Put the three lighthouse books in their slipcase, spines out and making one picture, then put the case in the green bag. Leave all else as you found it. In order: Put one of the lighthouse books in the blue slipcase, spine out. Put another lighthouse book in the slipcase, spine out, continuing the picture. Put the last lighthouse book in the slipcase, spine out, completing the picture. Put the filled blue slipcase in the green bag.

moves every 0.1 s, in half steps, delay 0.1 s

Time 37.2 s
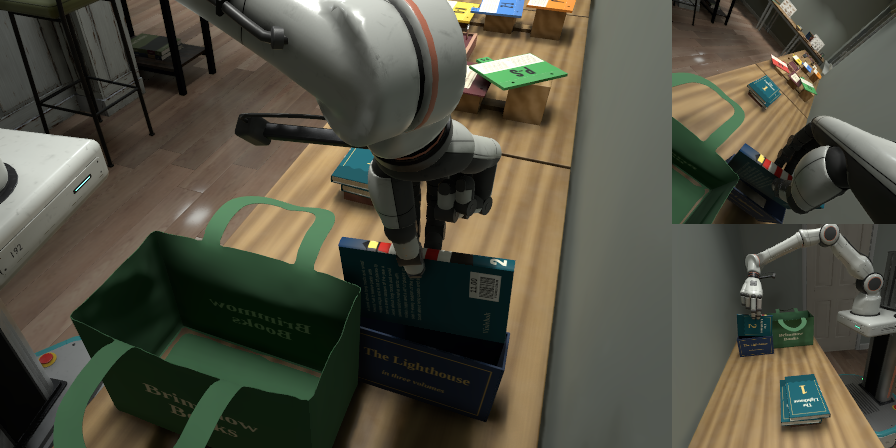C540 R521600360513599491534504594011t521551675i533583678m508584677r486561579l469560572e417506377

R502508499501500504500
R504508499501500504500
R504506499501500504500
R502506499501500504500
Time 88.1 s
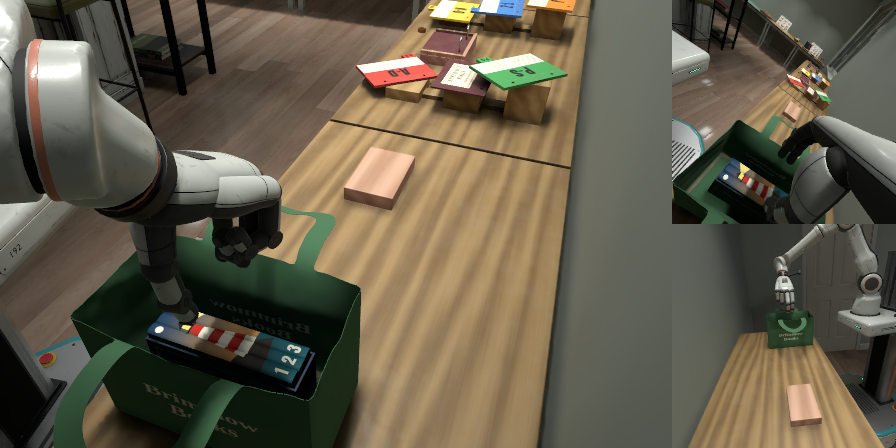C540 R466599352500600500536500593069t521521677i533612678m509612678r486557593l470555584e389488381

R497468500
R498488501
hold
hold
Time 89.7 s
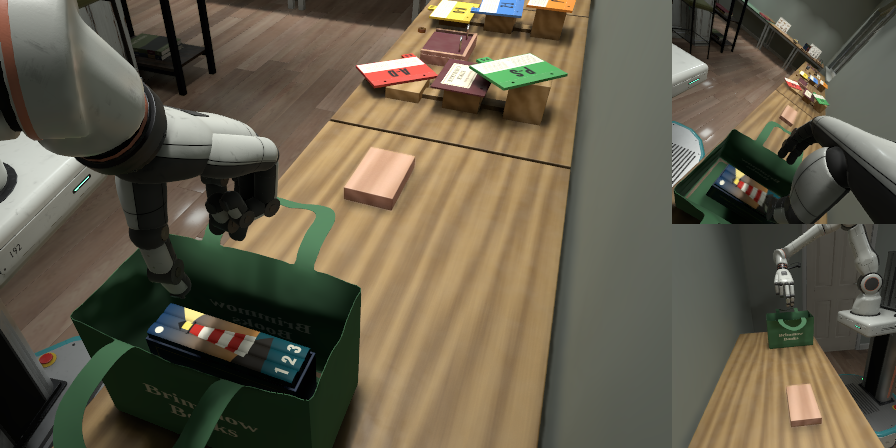C540 R466591352499600500536500593069t521521677i533612678m509612678r486557593l470555584e387487383

done
